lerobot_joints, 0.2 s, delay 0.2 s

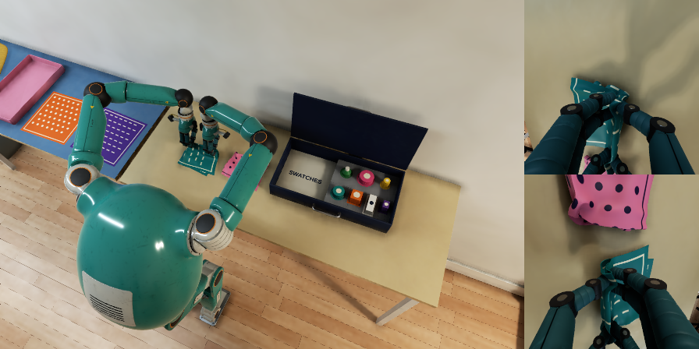R joints 120 38 -87 85 -70 85 70, 475 -3 49, -22 0 -98, -98 -1 22, 0, tips 0 -10 144, 12 5 145, -12 3 146. L joints 122 54 -95 96 -67 80 63, 476 103 48, -22 0 -98, 98 -1 -22, 0, tips 0 13 145, 12 -2 146, -12 -1 146. Torso joints 382. Base. Camera -221 -570 1329, 45 22 -87, 38 -93 -4
{"right_j1.pos": 119.9, "right_j2.pos": 38.4, "right_j3.pos": -86.8, "right_j4.pos": 85.4, "right_j5.pos": -69.6, "right_j6.pos": 84.5, "right_j7.pos": 69.7, "right_grip.pos": 0, "right_thumb_x.pos": 0.0, "right_thumb_y.pos": -10.1, "right_thumb_z.pos": 144.1, "right_index_x.pos": 11.5, "right_index_y.pos": 5.1, "right_index_z.pos": 145.1, "right_middle_x.pos": -11.5, "right_middle_y.pos": 3.1, "right_middle_z.pos": 146.0, "left_j1.pos": 122.1, "left_j2.pos": 54.4, "left_j3.pos": -94.8, "left_j4.pos": 96.4, "left_j5.pos": -67.0, "left_j6.pos": 79.7, "left_j7.pos": 62.6, "left_grip.pos": 0, "left_thumb_x.pos": 0.0, "left_thumb_y.pos": 13.3, "left_thumb_z.pos": 145.4, "left_index_x.pos": 11.5, "left_index_y.pos": -2.2, "left_index_z.pos": 145.8, "left_middle_x.pos": -11.5, "left_middle_y.pos": -0.7, "left_middle_z.pos": 146.2, "t1.pos": 382.2, "forward.pos": 0.0, "left.pos": 0.0, "turn_left.pos": 0.0}

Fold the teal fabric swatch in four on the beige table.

{"right_j1.pos": 117.2, "right_j2.pos": 34.4, "right_j3.pos": -87.0, "right_j4.pos": 74.2, "right_j5.pos": -68.4, "right_j6.pos": 86.6, "right_j7.pos": 62.3, "right_grip.pos": 0, "right_thumb_x.pos": 0.0, "right_thumb_y.pos": -13.1, "right_thumb_z.pos": 143.1, "right_index_x.pos": 11.5, "right_index_y.pos": 13.2, "right_index_z.pos": 145.1, "right_middle_x.pos": -11.5, "right_middle_y.pos": 11.1, "right_middle_z.pos": 145.0, "left_j1.pos": 119.1, "left_j2.pos": 49.9, "left_j3.pos": -94.9, "left_j4.pos": 85.7, "left_j5.pos": -65.4, "left_j6.pos": 82.4, "left_j7.pos": 55.8, "left_grip.pos": 0, "left_thumb_x.pos": 0.0, "left_thumb_y.pos": 13.3, "left_thumb_z.pos": 143.4, "left_index_x.pos": 11.5, "left_index_y.pos": -11.2, "left_index_z.pos": 144.8, "left_middle_x.pos": -11.5, "left_middle_y.pos": -10.8, "left_middle_z.pos": 145.2, "t1.pos": 382.3, "forward.pos": -0.1, "left.pos": -0.1, "turn_left.pos": 0.0}
